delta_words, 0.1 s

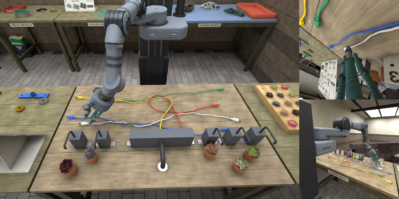R -320 664 493, -58 82 -3, 82 58 5, 28. Base. Camera 719, 0 72 69, 100 0 0

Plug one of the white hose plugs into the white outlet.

R left 8 down 9 cw 1
